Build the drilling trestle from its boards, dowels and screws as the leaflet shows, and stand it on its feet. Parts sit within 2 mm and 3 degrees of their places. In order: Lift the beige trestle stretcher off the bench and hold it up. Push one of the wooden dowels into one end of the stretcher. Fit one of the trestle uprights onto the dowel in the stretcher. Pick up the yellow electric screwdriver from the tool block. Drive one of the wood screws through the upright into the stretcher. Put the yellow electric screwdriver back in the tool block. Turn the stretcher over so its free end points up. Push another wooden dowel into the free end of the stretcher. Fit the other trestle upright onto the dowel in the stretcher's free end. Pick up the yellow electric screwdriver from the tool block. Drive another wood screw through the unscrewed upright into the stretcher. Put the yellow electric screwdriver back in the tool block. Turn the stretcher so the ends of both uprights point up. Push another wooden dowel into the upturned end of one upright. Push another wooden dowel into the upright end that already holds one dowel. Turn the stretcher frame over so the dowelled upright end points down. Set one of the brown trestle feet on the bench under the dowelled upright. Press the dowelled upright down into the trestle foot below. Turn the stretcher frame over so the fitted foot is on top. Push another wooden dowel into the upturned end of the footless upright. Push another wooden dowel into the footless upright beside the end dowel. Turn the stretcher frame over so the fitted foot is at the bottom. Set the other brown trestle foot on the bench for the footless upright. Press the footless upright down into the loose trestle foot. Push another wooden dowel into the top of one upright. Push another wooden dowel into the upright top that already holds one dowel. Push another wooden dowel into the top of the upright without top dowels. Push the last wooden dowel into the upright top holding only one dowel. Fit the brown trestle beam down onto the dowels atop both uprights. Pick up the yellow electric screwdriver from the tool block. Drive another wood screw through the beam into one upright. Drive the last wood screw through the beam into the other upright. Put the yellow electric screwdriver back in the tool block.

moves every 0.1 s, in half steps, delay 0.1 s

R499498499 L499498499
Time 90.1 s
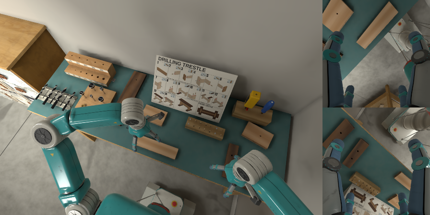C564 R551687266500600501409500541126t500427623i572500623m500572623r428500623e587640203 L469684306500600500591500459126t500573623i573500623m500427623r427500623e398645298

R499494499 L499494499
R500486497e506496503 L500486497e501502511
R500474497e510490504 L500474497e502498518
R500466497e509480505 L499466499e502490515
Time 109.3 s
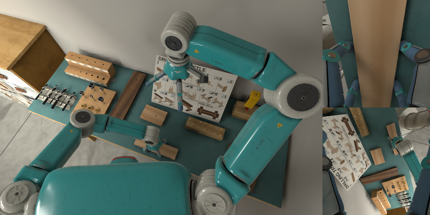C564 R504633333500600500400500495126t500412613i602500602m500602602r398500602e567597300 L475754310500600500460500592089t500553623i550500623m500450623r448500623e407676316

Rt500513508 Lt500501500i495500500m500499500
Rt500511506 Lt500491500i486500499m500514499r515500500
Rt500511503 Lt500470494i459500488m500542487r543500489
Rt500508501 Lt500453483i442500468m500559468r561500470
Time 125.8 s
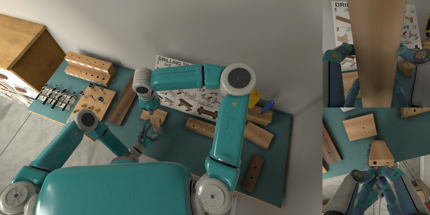C564 R476683335500600500515500401001t500494623i509500624m500509624r494500623e547619323 L479727331558500581557429459079t500547623i545500622m500455623r453500623e408673317

Rt502515491i473502480m504473481r518502488 Li441497462m505560462r556496471
Rt502515491i473502480m504473481r518502488 Li441497462m505560462r556496471
Rt502515491i473502480m504473481r518502488 Li441497461m505560461r556496471
Rt502515491i473502480m504473481r518502489 Li441497461m505560461r556496471
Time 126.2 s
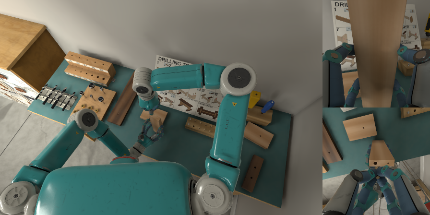C564 R476683335500600500515500401001t500494623i509500624m500509624r494500623e547619323 L478727331558500581557429459079t500547623i545500622m500455623r453500623e408673317

R500502497t502515491i473502480m504473481r518502489 Li441497461m505560461r556496471
R498506496t502515491i473502480m504473481r518502489 Li441497461m505560461r556496471
R497506497t502515491i473502480m504473481r518502488 Li441497461m505560461r556496471
R499506499t502515491i473502480m504473481r518502488 Li441497461m506560461r556496471
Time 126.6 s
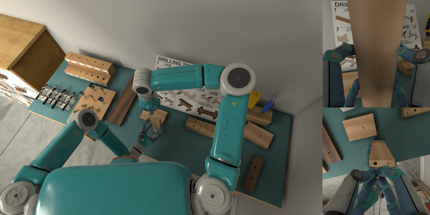C564 R476684334500600500515500401002t500494623i509500623m500509624r494500623e546619323 L478727331558500581557429459079t500547623i545500622m500455623r453500623e408673317

R499508499t502515491i473502480m504473481r518502488 Li441497461m506560461r556496471
R498508496t502515491i473502480m504473481r518502488 Li441497461m506560461r556496471
R498506496t502515491i473502480m504473481r518502488 Li441497461m506560461r556496471
R498506496t502515491i473502480m504473481r518502488 Lt500457484i441497461m506560461r556496471
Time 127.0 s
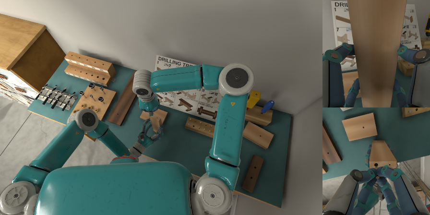C564 R475687334500600500515500401002t500494623i509500623m500509624r494500623e546620324 L478727331558500581557429459079t500547623i545500622m500455623r453500623e408673317

R497506497t502515491i473502480m504473480r518502488 Li441497461m506560461r556496471
R497508497t502515491i473502480m504473480r518502488 Li441497461m506560461r556496471
R500508497t502515491i473502480m504473480r518502488 Li441497461m506560461r556496471
R500508497t502515491i473502479m504473480r518502488 Li441497461m506560461r556496471
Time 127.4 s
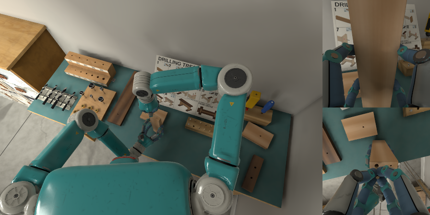C564 R475688334500600500515500401002t500494623i509500623m500509624r494500623e545621324 L478727331558500581557429459079t500547623i545500622m500455623r453500623e408673317

R500508497t502515491i473502479m504473480r518502488 Li441497461m506560461r556496471
R500508497t502515491i473502479m504473480r518502488 Li441497461m506560461r556496471
R501508499t502515491i473502480m504473480r518502488 Li441497461m506560461r556496471
R501510499t502516490i472502479m504472479r519502487 Li441497462m506560461r556496472
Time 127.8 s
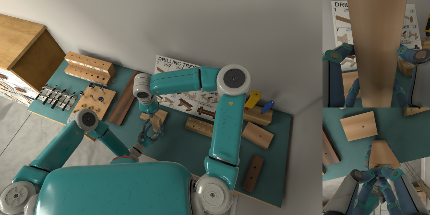C564 R475691334500600500515500401002t500494624i509500623m500508624r494500623e545623324 L478727331558500581557429459079t500547623i545500622m500455623r453500623e408673317

R500512497t502518488i470502476m504470476r522502484 Li441497462m506560461r556496472
R500514497t502520487i468502473m504468474r524502482 Li441497462m506560461r556496472
R503514497t502521486i467502472m504467472r526502480 Li441497462m506560461r556496472
R501496499t502521486i468502473m504468473r525502480 Li441496462m506560461r556496472
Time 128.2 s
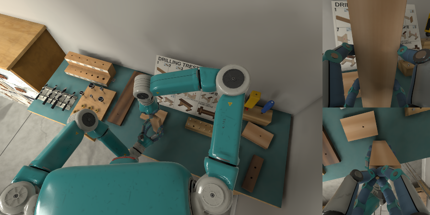C564 R474692334500600500515500401001t500494623i509500623m500508623r494500623e545623325 L478727331558500581557429459079t500547623i545500622m500455623r453500623e408673317

Rt502521486i468502473m504468473r525502480 Li441496462m506560461r556496472
Rt502521486i468502473m504467473r525502480 Li441496462m506560461r556496472
Rt502520486i468502473m504467473r525502481 Li441496462m506560461r556496472
Rt502520486i468502473m504467473r525502481 Li441496462m506560461r556495472
Rt502520486i468502473m504467473r525502481 Li441496461m506560461r556495472
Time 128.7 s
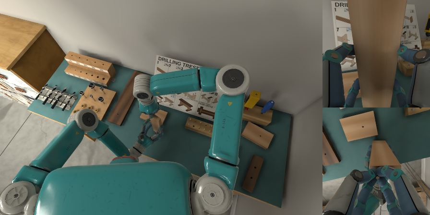C564 R475692334500600500515500401001t500494623i509500623m500508623r494500623e545623325 L478727331558500581557429458079t500547623i545500622m500455623r453500623e408673317

R501496499t501514491i477502484m502477484r517502488 Li441496461m506560461r556495472
R501498499t500503498i494500497m501494497r504500498 Li441496461m506560461r555495472
Rt500499500i501500500m500501500r499500500 Li441496461m506560461r555495472
Rt500498500i502500500m500502500r498500500 Li441496461m506560461r555495472
R500496497t500497500i503500500m500503500r497500500 Li441496461m506560461r555495472
Rt500494499i504500499m500505499r495500499 Li441496461m506560461r555495472
R501492499t500485499i514500499m500513499r486500500 Li441496461m506560461r555495472
R503482497t500479499i520500499m500520499r479500500 Li441496461m506560461r555495472
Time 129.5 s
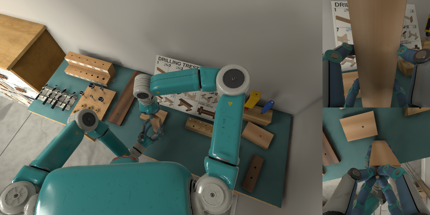C564 R475692334500600500515500401009t500490624i513500624m500512624r491500623e545623325 L478727331558500581557429459079t500547623i545500622m500455623r453500623e408673317

R504476496t500479500i521500500m500521500r477500501 Li441496461m506560461r555495472
R502476491i514500500m500515500 Li441496461m506560461r555495472
R502480486 Li441496461m506560461r555495472
R503486479i503500500 Li441496461m506560461r555495472
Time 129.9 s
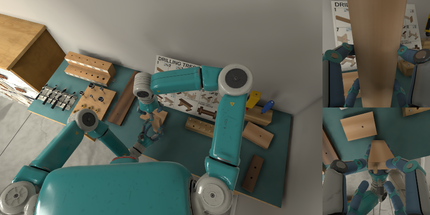C564 R475687333500600500515500401053t500466623i533500623m500533623r468500623e546621323 L478727331558500581557429459079t500547623i545500622m500455623r453500623e408673317

R504494474 Li441496461m506560461r555495472
R504496471 Li441496461m506560461r555495472
R503498473 Li441496461m506560461r555495472
R503500479 Li441496461m506560461r555495472
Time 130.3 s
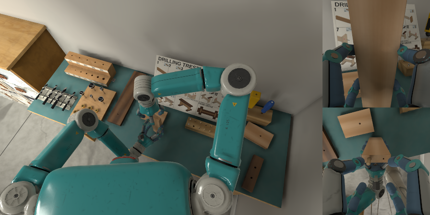C564 R476686328500600500515500401056t500465623i535500623m500535623r465500623e547619323 L478727331558500581557429459079t500547623i545500622m500455623r453500623e408673317

R502500486 Li441496461m506560461r555495472
R501500493 Li441496461m506560461r555495472
Li441496461m506560461r555495472
Li441496461m506560461r555495472
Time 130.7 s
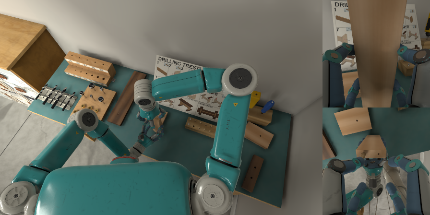C564 R477687325500600500515500401056t500465623i535500623m500535623r465500623e548619323 L478727331558500581557429459079t500547623i545500622m500455623r453500623e408673317

Li441496461m506560461r555495473
Li441496461m506560461r555495473
R500502497 Li441496461m506560461r555495473
R498506496 Li441496461m506560461r555495473
R500510497 Li441496461m507560461r555495473
R500512497 Li441496461m507560461r555495473
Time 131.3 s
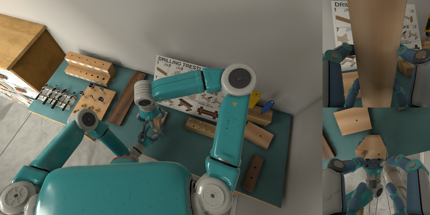C564 R476689325500600500515500401056t500465623i535500623m500535623r465500623e547620323 L478727331558500581557429459079t500547623i545500622m500455623r452500623e408673317

R500514497 Li441496461m507560461r555495473
R501518496 Li441496461m507560461r555495473
R503522497 Li441496462m507560461r555495473
R504526496t500498501 Li441496461m507560461r555495473
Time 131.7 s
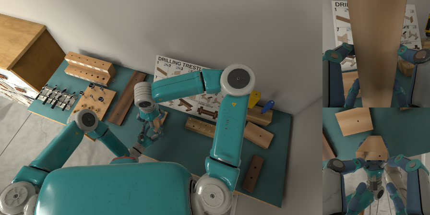C564 R476690326500600502515502401055t500467622i535500623m500535623r465500623e547621323 L478727331558500581557429459079t500547623i545500622m500455623r453500623e408673317

R504528496t500497502 Li441496461m507560461r555495473
R505530494 Li441496461m507560461r555495473
R505532494t500495503 Li441496461m507560461r555495473
R505532494 Li441496461m507560461r555495473
